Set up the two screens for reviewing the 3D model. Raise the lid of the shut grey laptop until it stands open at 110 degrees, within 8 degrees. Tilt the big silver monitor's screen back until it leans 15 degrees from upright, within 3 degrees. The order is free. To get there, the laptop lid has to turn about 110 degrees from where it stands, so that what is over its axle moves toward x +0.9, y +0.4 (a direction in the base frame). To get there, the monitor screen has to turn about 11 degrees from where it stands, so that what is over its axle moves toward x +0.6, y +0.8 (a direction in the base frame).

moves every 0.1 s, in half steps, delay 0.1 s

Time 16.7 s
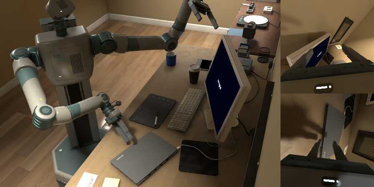C537 R471792537554564446545423455049e373728519 L585669631521534408424447463128e534722691

R524526474
R520522479
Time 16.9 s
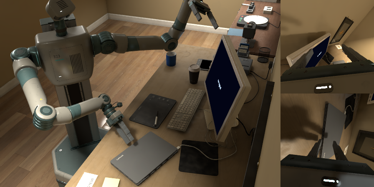C537 R473794534553565445545424454049e373729519 L585669631521534408424447463128e534722691

R514514485
R510508489
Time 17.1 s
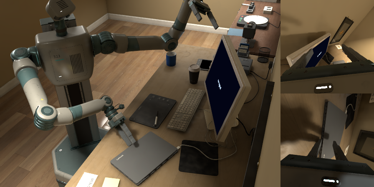C537 R475796533553565445545424454049e374729520 L585669631521534408424447463128e534722691

R507502491
R503498493
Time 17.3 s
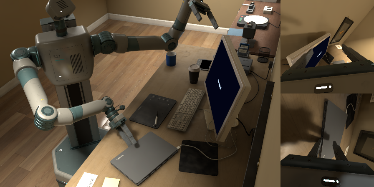C537 R475796533553565446546424454050e374729520 L585669631521534408424447463128e534722691

R503494493
R503490493
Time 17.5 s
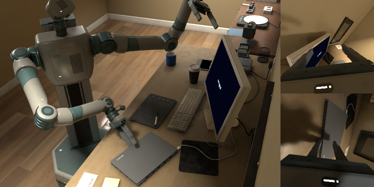C537 R475796532553565446546424454050e374729520 L585669631521534408424447463128e534722691

R503486493
R501484495
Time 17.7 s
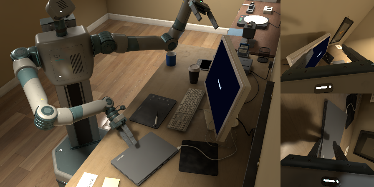C537 R476795532553565446546424454050e374729520 L585669631521534408424447463128e534722691

R502478496
R501474497
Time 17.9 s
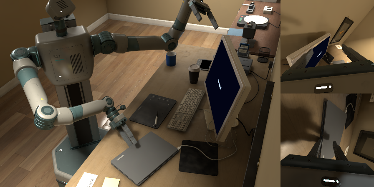C537 R476794532553565446546424454050e374728520 L585669631521534408424447463128e534722691

R502466496
R504462495
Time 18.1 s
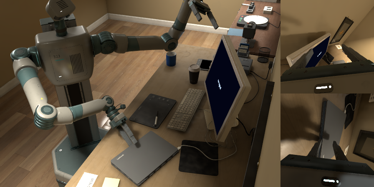C537 R476792532553565446546424453050e374727519 L585669631521534408424447463128e534722691

R502468496
R501480497
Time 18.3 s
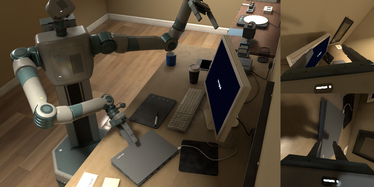C537 R476790531553565446546424453050e374725519 L585669631521534408424447463128e534722691

R501492495
R505500492
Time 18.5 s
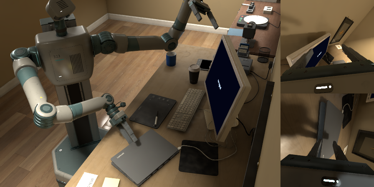C537 R476789531553565446546424454050e374725519 L585669631521534408424447463128e534722691

R508504490
R508506490
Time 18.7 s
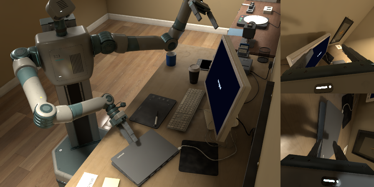C537 R477790531553565446546424454050e374725519 L585669631521534408424447463128e534722691

R505496492
R503482493e506484499
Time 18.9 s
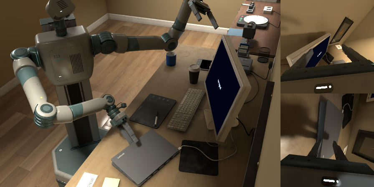C537 R478790530553565446546424454050e375725519 L585669631521534408424447463128e534722691

R505458492
R510436489
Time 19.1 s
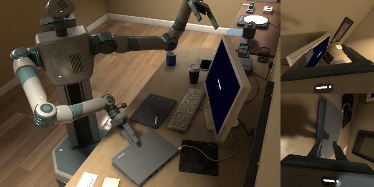C537 R478788529553565446546424454050e375723518 L585669631521534408424447463128e534722691

R517414482
R524400474
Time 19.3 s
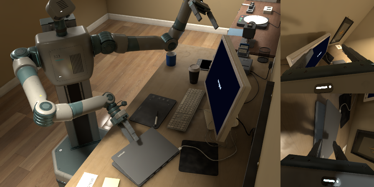C537 R479782528553565446546424454050e375719518 L585669631521534408424447463128e534722691

R532394464
R538396458498500497500
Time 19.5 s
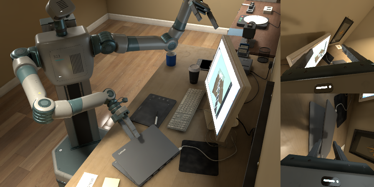C537 R482772525553565446546424454050e376714517 L585669631521534408424447463128e534722691

R544402453494500494500
R549408450493500492500
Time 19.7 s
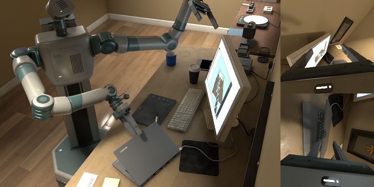C537 R486765521554564445545423455050e376709517 L585669631521534408424447463128e534722691

R553416445492500491500
R557424440492500491500
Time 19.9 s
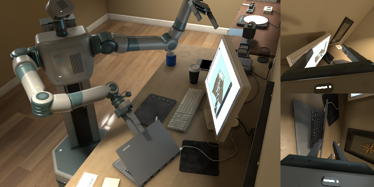C537 R489760518555562444544422456050e378705517 L585669631521534408424447463128e534722691

R561434438492500491500
R563442434490500492500
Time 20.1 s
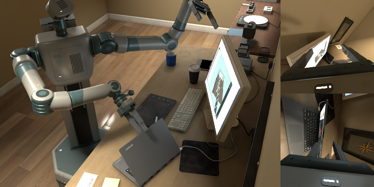C537 R496753512556559443542420458050e379702518 L585669631521534408424447463128e534722691

R565454430490500492500
R568462427490500492500
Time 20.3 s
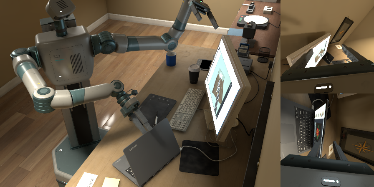C537 R501749506557557441540418460050e381701519 L585669631522534408424447463128e534722691

R570472425492500491500
R571482424492500491500
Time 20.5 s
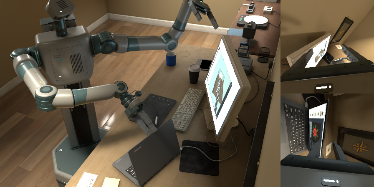C537 R506748501558555441539417461050e384701521 L585669631522534408424447463128e534722691

R571492424492500491500
R570500425490500492500
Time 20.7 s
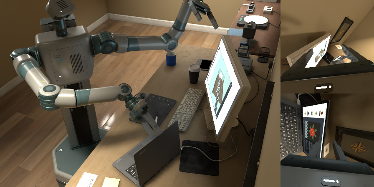C537 R514747493560553439537415463050e388702523 L585669631522534408424447463128e534722691

R565508433490500492500
R555514441491500493500
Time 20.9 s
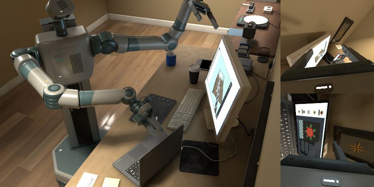C537 R518748489560551438536414464050e392703527 L585669631522534408424447463128e534722691

R541514456494500494500
R526510470
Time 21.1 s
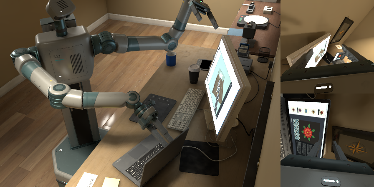C537 R523749484561548437534413466050e396705530 L585669631521534408424447463128e534722691

R512504486498500497500
R503500493
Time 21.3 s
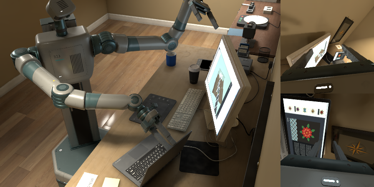C537 R524750483561548437534412466050e398706532 L585669631521534408424447463128e534722691

hold
hold
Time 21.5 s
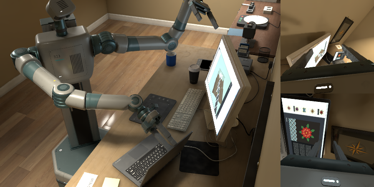C537 R524750483562548437533412466050e398707532 L585669631521534408424447463128e534722691

hold
hold
R488484512500500500505
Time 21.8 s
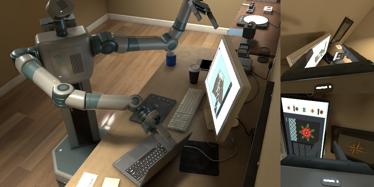C537 R524750483562547437533412466049e398707532 L585669631521534408424447463128e534722691

R477470523500500500531
R459450544505500504500
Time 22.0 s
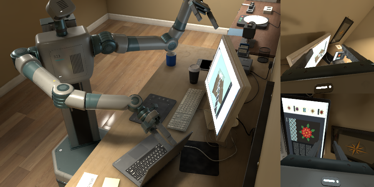C537 R523749484562548437533412466080e396706530 L585669631521534408424447463128e534722691

R439438562510500508527e458440462
R426434575515500514500e454426462 Le500500500
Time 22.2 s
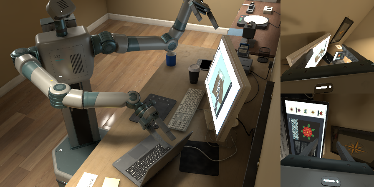C537 R519744488561550438535413465107e393702527 L585669631521534408424447463128e534722691

R417434583518500517521
R414438587520500521500
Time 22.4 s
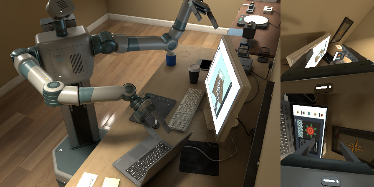C537 R513739494559555440538416461128e388695524 L585669631521534408424447463128e534722691

R416442586521500523500
R428450574519500519500
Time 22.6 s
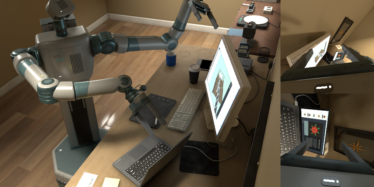C537 R504733503555563444544422455128e385689521 L585669631521534408424447463128e534722691

R443462557515500514500
R465478535
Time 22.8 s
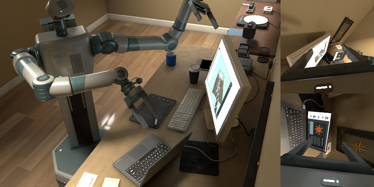C537 R500730507552567447547426452128e383685520 L585669631521534408424447463128e534722691

R481488519506500506500
hold
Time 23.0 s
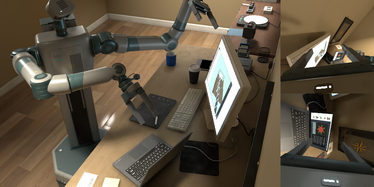C537 R499729508552568448548427452128e382684520 L585669631521534408424447463128e534722691

hold
hold
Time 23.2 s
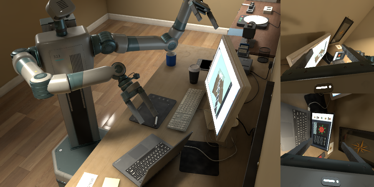C537 R499729508551569448548427451128e382683520 L585669631521534408424447463128e534722691

hold
hold
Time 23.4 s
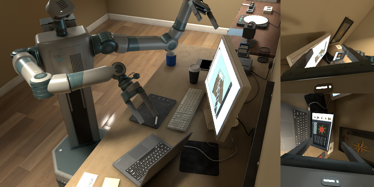C537 R499729508551569448548427451128e382683520 L585669631521534408424447463128e534722691

hold
hold
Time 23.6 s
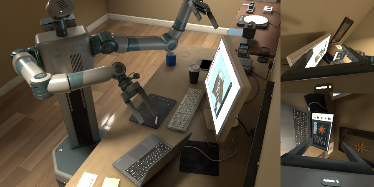C537 R499729508551569448548427451128e382683520 L585669631521534408424447463128e534722691

hold
hold
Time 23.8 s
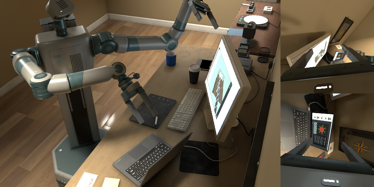C537 R499729508551569448548427451128e382683520 L585669631521534408424447463128e534722691

hold
hold
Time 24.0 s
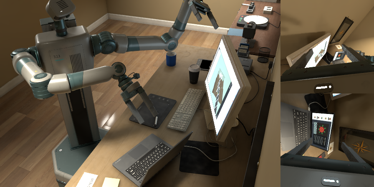C537 R499729508551569448548427451128e382683520 L585669631521534408424447463128e534722691

done
